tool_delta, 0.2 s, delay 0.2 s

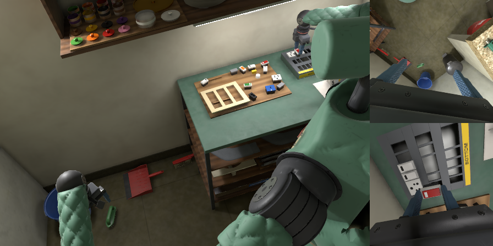R 547 1136 1466, -1 100 -1, 22 0 -98, 45. L -455 981 441, 0 100 0, -65 0 -76, 110. Base. Camera 2076, -9 76 64, 99 12 0

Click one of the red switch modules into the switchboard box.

R578448508501501495490 L500500500500500500500 B500500500
